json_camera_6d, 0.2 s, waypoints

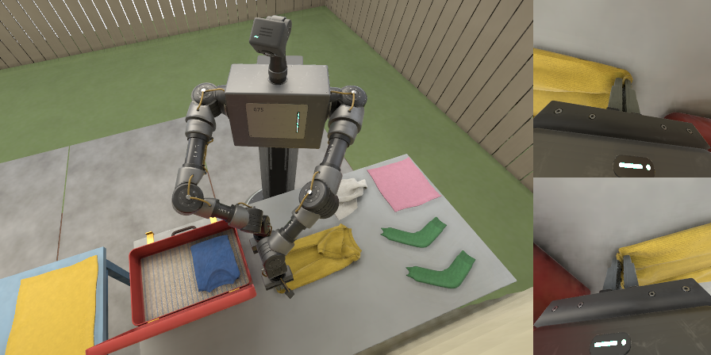R 7 338 1140, 18 77 61, 94 -32 13, 7. L 54 442 1065, 13 66 74, -94 32 -12, 3. Base. Camera 1146, -3 -57 -82
{"right": {"position": [0.007, 0.338, 1.140], "rotation": [-0.298, -0.552, 0.779, 0.937, -0.324, 0.128], "gripper": 0.007}, "left": {"position": [0.054, 0.442, 1.065], "rotation": [0.313, 0.683, -0.660, -0.941, 0.316, -0.119], "gripper": 0.003}, "base": [0.000, 0.000, 0.000]}

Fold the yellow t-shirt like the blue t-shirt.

{"right": {"position": [0.010, 0.336, 1.137], "rotation": [-0.303, -0.553, 0.776, 0.938, -0.315, 0.142], "gripper": 0.008}, "left": {"position": [0.056, 0.440, 1.063], "rotation": [0.315, 0.689, -0.653, -0.942, 0.312, -0.125], "gripper": 0.001}, "base": [0.000, 0.000, 0.000]}
